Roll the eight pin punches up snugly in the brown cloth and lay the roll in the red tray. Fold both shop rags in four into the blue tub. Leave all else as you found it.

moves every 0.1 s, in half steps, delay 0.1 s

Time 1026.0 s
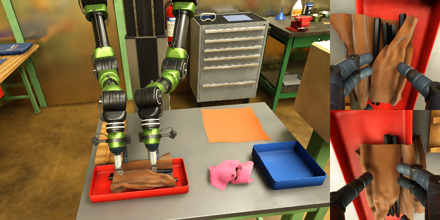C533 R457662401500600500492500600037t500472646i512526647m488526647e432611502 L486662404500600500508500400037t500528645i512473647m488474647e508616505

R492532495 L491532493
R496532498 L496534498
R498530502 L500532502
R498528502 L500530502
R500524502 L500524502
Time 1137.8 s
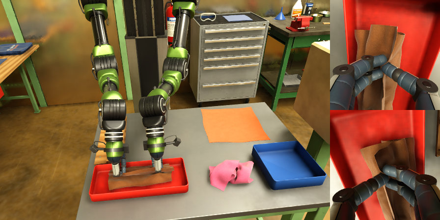C533 R456667399499600502499498600000t500497642i512506644m488506645e433608499 L489667403500600502510502401000t500503641i512494644m488493645e509615504

R497450494490500499500 L501450494490500499500
R499448490490500499500 L503448490490500499500
R501444486490498499500 L503448486490500499500
R501442484490498499500 L502446482490500497500
R502442482490498499500 L504448480490500497500
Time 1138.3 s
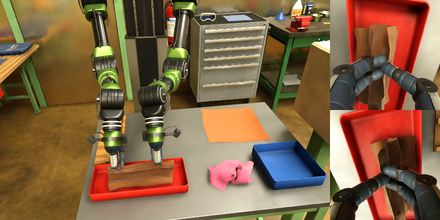C533 R456657397501600495499505600000t500497641i512506644m488506645e432610501 L490658401500600495510495401000t500503642i512494644m488493645e509616505

R502446482490498499500 L502450480490500499500
R501454484490500499500 L502456482490500499500
R501464488490500499500 L503466488490500499500
R499474492490500499500 L503476492490500499500
R500484498 L502486496
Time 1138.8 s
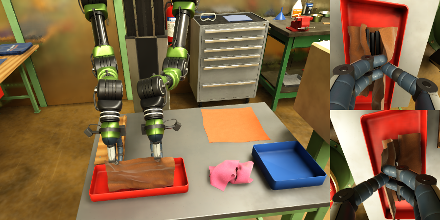C533 R456648393501599489498511599000t500497641i512506644m488506645e432609500 L490649397502599488510488401000t500503641i512494644m488493645e509614503

R500490500
hold
hold
hold
hold
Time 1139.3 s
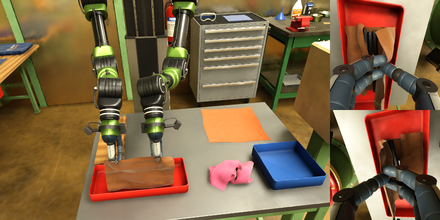C533 R456646393502599486498514599000t500497641i512506644m488506645e432609500 L490648396502599486510486401000t500503641i512494644m488493645e509615503

hold
hold
hold
hold
hold
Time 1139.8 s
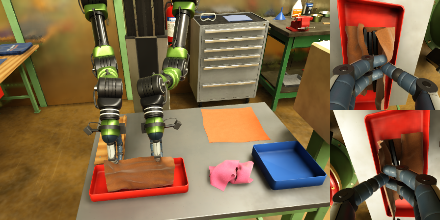C533 R456646393502599486498514599000t500497641i512506644m488506645e432609500 L490648396502599486510486401000t500503641i512494644m488493645e509615503

hold
hold
hold
hold
hold
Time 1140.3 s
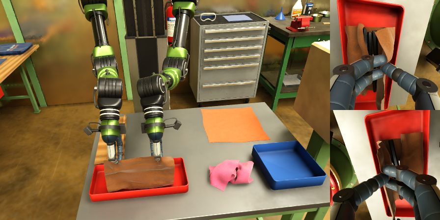C533 R456646393502599486498514599000t500497641i512506644m488506645e432609500 L490648396502599486510486401000t500503641i512494644m488493645e509615503

hold
hold
hold
R500498498494498501500 L500496500494500499500
R499496494490498499500 L501496494490500499500
R501494486486498499500 L503494486486500497500
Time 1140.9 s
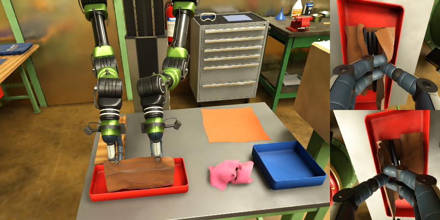C533 R456646393502599486498514599000t500497641i512506644m488506645e432609500 L490648396502599486510486402000t500503641i512494644m488493645e509615504

R502492478484498497500 L504494478484500497500
R503492470484500497500 L503492470484500497500
R503494466484500497500 L505494465484500497500
R505492463484498499500 L505494463484500499500
R505494465484498499500 L505496465484500499500
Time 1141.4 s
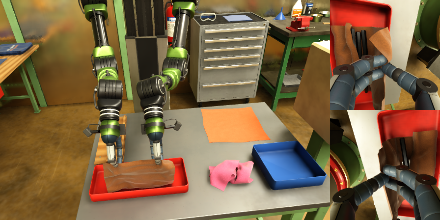C533 R457645388503597476497524597000t500497641i512506644m488506645e432609501 L491647391503597476510476403000t500503641i512494644m488493645e509615504

R505498465486498499500 L505500467484500499500
R503506468486500497500 L505504469486500497500
R503512468486500497500 L505512469486500497500
R503518468486500497500 L505518467488500497500i500513494
R503524468486500499500 L505524469488500499500
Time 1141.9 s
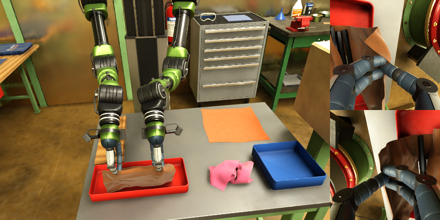C533 R458646380504594467497533594000t500497641i512506644m488506645e433607499 L492647384504594466509466406000t500503641i512494644m488493645e509614502

R503530470488500499500 L506526471488500499500
R504532476488500499500 L506530477486500499500
R502532482488500497500 L504532482486500497500t500486492
R501536488490500499500 L503534488
R499540494492500499500 L501538494
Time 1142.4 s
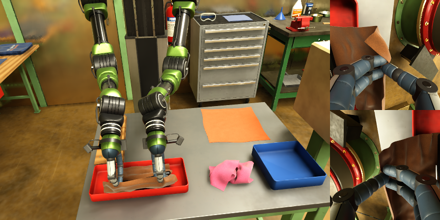C533 R459652373505591459497541591000t500497641i512506644m488506645e433605496 L493653377505591459509458410000t500503641i512494645m488493645e509613501

R500546496 L500542496496500500500
R498550498 L500548498
R498552500 L500548498
R498548500498500500500 L502546500498502500500
R500540502 L502536500
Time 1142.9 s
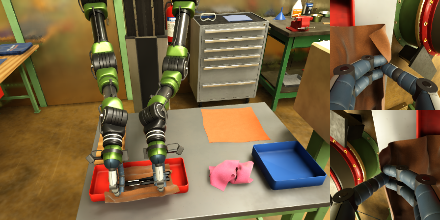C533 R459661372505590456497544590000t500497641i512506644m488506645e433602495 L493662376506590456509456411000t500503641i512494645m488493645e509612500

R500528502 L502526500t500486493i500512494
R500514502t500508496i500492496m500491496 L502514500498500500500t500491496i500508496m500510496
Rt500497501i500501500m500501499 L500504500t500503501i500498500m500500499
R498496504t500488504i500508502m500508502 L500498500t500512504i500492502m500493502
R496490504t500487504i500508502m500508502 L500492500t500512504i500492502m500493501
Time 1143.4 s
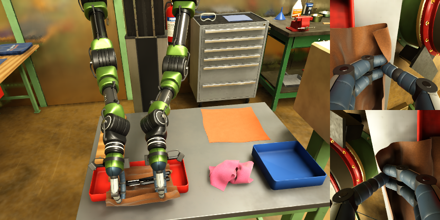C533 R459668371505589455497545589000t500497641i512506645m488506645e435597491 L493668375506589455508455411000t500504642i512493645m488492645e509611499

R497480508t500487503i500510501m500510501 L499482506t500512503i500491502m500491502
R497468512t500494501i500506500m500505500 L499470510t500506501i500495501m500495501
R498460518t500496500i500504500m500504500 L499462514t500504500i500496500m500496500
R500458520t500496500i500504500m500504500 L499460516t500503500i500497500m500497500
R498468522506500499500m500504500 L498470518506500499500t500503500i500496500m500496500
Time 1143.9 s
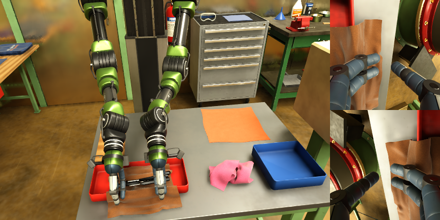C533 R459664371505589455497545589018t500482645i512517646m488517646e434601494 L493664375506589455508454411018t500518646i512483647m488483647e509612500

R498482524512500501500t500496500i500504500m500505500 L496484522512500501500t500503500
R497494532518502502500t500497500i500504500 L493494531518500502500t500504500i500496500m500496500
R498502542520500504500t500496500i500505500m500504500 L492500541520500502500
R497504556520500504500m500504500 L489502553520500502500t500504500i500495500m500496500
R496504567520500502500t500496500i500504500m500504500 L487504563520500502500i500497500
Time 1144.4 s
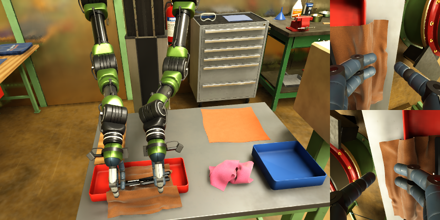C533 R459661377504593462497538593029t500476645i512523646m488523646e433605497 L492661380505592462509461408028t500523646i512478647m488478647e509614502

R494504573520502502500t500496500i500504500m500504500 L486506567522500502500t500504500i500495500m500495500
R496504573520502502500t500496500i500504500m500504500 L484506570522500504500i500497500m500497500
R496506567520502504500t500496500i500504500m500504500 L485506564522500504500t500505500i500495500m500495500
R497506560522500504500t500496500i500504500m500504500 L487506557520500504500t500503500i500497500m500497500
R498504546522500504500t500496500i500504500m500504500 L490504545520500502500t500505500i500495500m500495500
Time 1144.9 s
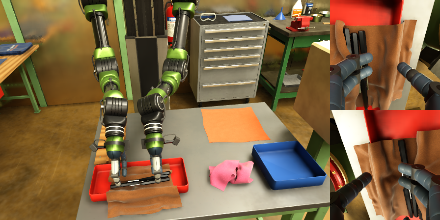C533 R458662390502597475498525597041t500470646i512529646m488529647e432613504 L489663393503597475510475404039t500529646i512473647m488473647e509618507

R499502534520500502500 L493502535520500502500
R500500520514502503500 L496500520516500501500
hold
hold
R498498504502500500500
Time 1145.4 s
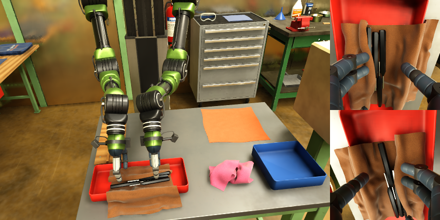C533 R458663397500599487498513599048t500467646i512532646m488532647e433613505 L488664399502599487510487401048t500533646i512468647m488468647e508618507

hold
hold
R500498502
R500498502t500496500i500504500m500504500 L498498502500500502500t500504500i500496500m500496500
R500498504504498500500 L498498504502500502500
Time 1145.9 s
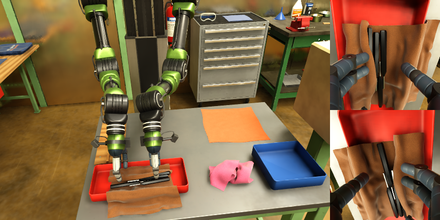C533 R457663397500599488498512599049t500466646i512532646m488532646e432613504 L488664399502599488510488401049t500534646i512468647m488468647e508618507

R499498508506498499500t500493500i500507500m500507500 L497498506506500501500t500506500i500494500m500494500
R497500510508498499500t500495500 L495498510508500501500
R495500512508498501500t500493500i500507500m500507500 L493500515508500501500t500507500i500493500m500493500
R493502517508498501500 L491502517508500501500
R494502519508498501500t500493500i500507500m500507500 L492502519508500499500t500506500i500493500m500493500
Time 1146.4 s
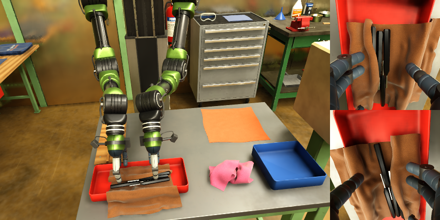C533 R457664398500600492497508600066t500457646i512541646m488541647e432612504 L487664401500600492510492401065t500542646i512460647m488460647e508617506

R494502521508498499500 L492502521508500499500t500505500
R494502521508498499500t500493500i500507500m500507500 L492504523508500499500t500507499i500493499m500493499
R494504521508498499500 L490504523508500501500
R494506521508498501500t500493500i500507500m500507500 L492506521508500501500t500507500i500493500m500493500
R494506519508498501500 L492504519508500501500i500495500m500495500
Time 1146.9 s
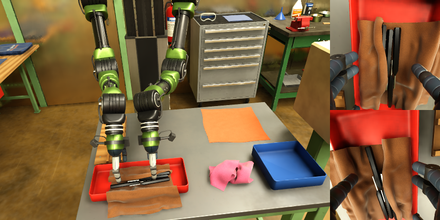C533 R456664402500600498495502600084t500449646i512550646m488550647e432613504 L485665405500600497510497401083t500551645i512451646m488451646e508617507

R495506514508498501500t500493500i500507500m500507500 L493506515508500501500t500506500i500493500m500493500
R497506512 L495506512508500501500
R499508508506500499500i500504500m500504500 L497510508t500503500
R499514506 L499514506504500500500
R498518504504500500500 L498518504504500500500
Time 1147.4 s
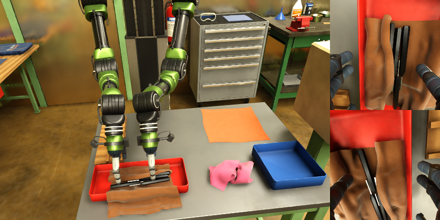C533 R455666404500600503494497600099t500441646i512557647m488558647e431613504 L484667407500600502510503401097t500558645i512443647m488443647e507617506

R498526504 L498524502
R500530502 L500530502
R500532502502500500500 L500532502
R500530502 L500530504
R500524504 L500524502502500500500
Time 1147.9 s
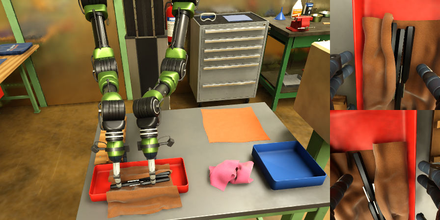C533 R455672404500600505494495600100t500441646i512558647m488558647e431612503 L484672407500600504510504401098t500558646i512443647m488443647e507616506

R500516502i500499500 L500520504t500498500i500501500m500501500
R500510502t500506501i500495501m500496501 Lt500492501i500506501m500506501
R500506502502500500500t500503500i500497500m500497500 L500506502t500495500i500505500m500505500
R498502504t500504500i500496500m500496500 L500502500502500502500t500496500i500505500m500504500
Rt500503499i500496499m500497499 Lt500502500i500504500m500504500
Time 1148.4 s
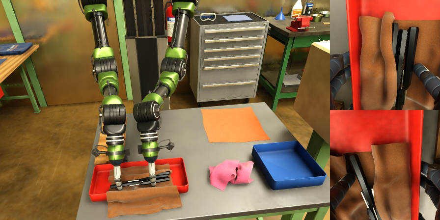C533 R455675404500600505494495600093t500444646i512555647m488555647e432611503 L484675407500600505510505401088t500553646i512448647m488448647e507616505

Rt500503500i500496500m500496500 L500500502t500498500i500501500m500501500
R499500506t500504500i500495500m500496500 L500500504500500500500t500492500i500504500m500505500
R499500508t500505500i500495500m500495500 L499500506t500485499i500509500m500510500
R497500510t500502500i500498500m500498500 L499500508t500488500i500509500
R497498510t500509500i500493500m500493500 L499498508t500488499i500513500m500513500
